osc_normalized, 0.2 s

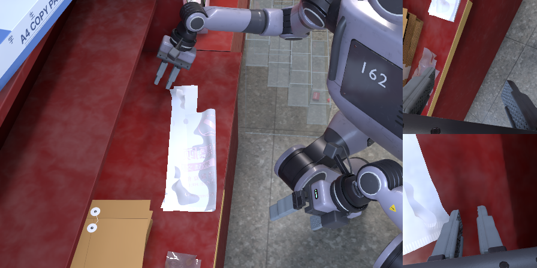R 310 -572 40, 51 -11 -85, 63 -63 45, 24. L 368 4 129, 37 -47 -80, -70 42 -57, 94. Camera 757 307 968, -34 -54 -77, -80 60 -7

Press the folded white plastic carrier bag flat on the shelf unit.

[-0.027, 0.001, 0.008, -0.080, 0.143, 0.104, 0.50, 0.000, 0.000, 0.000, 0.000, 0.000, 0.000, -1.00]
